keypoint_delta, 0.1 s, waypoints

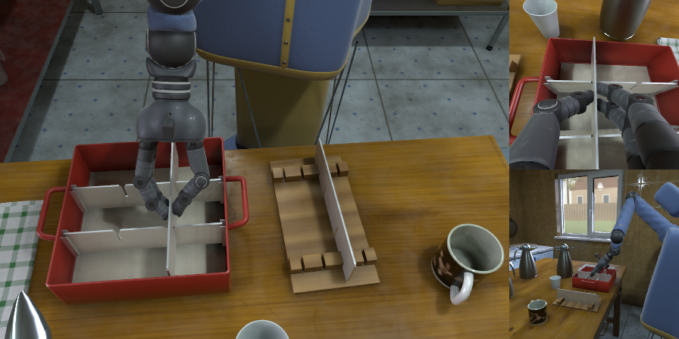R -134 625 383, -4 77 -64, -100 -6 -2, 0, tips 0 -10 176, 15 9 178, -15 10 178. Camera 714, 1 81 59, 100 -1 0

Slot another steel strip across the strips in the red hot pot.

R500524501499500501499500501t500521488i500482492m500482492
